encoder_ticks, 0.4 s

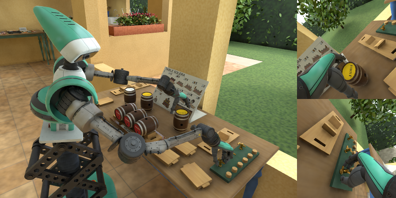R joints 60 46 -42 64 45 -55 -1, 680 -425 41, 3 -24 -97, 99 11 1, 30, tips 15 24 125, 24 69 126, 6 69 125, -10 40 66, -22 39 60. L joints 85 0 -72 68 30 -85 68, 635 -83 155, 8 2 -100, -99 -12 -8, 96, tips 15 15 122, 21 -109 123, 4 -109 124, -12 -109 120, -29 -108 100. Torso joints 204. Base. Camera 104 -953 712, 31 84 -44, 94 -34 2
2735,2566,1566,2775,2565,1424,2038,30,15,24,125,24,69,126,6,69,125,-10,40,66,-22,39,60,3015,2051,1228,2822,2389,1077,2822,96,15,15,122,21,-109,123,4,-109,124,-12,-109,120,-29,-108,100,204,0,0,2048

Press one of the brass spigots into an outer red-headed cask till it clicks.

2733,2564,1565,2772,2564,1428,2038,24,15,30,125,24,63,126,6,64,125,-10,40,66,-21,39,60,3015,2051,1228,2822,2389,1077,2822,96,15,15,122,21,-109,123,4,-109,124,-12,-110,120,-28,-107,101,204,0,0,2048
